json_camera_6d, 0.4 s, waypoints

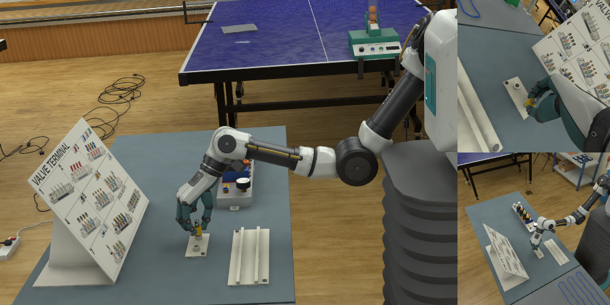R -76 183 1637, 8 93 36, -89 23 -39, 12, tips 15 34 124, 24 61 125, 6 61 125, -10 40 64, -21 39 57. Base. Camera 795, -9 -93 -36
{"arm": {"position": [-0.076, 0.183, 1.637], "rotation": [0.447, 0.292, -0.846, -0.891, 0.231, -0.391], "gripper": 0.012, "thumb": [0.015, 0.034, 0.124], "index": [0.024, 0.061, 0.125], "middle": [0.006, 0.061, 0.125], "ring": [-0.010, 0.040, 0.064], "little": [-0.021, 0.039, 0.057]}, "base": [0.000, 0.000, 0.000]}

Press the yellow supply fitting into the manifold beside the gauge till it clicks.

{"arm": {"position": [-0.080, 0.132, 1.620], "rotation": [0.447, 0.292, -0.846, -0.891, 0.230, -0.391], "gripper": 0.000, "thumb": [0.016, 0.045, 0.119], "index": [0.023, 0.054, 0.123], "middle": [0.006, 0.054, 0.122], "ring": [-0.010, 0.040, 0.060], "little": [-0.020, 0.039, 0.055]}, "base": [0.000, 0.000, 0.000]}
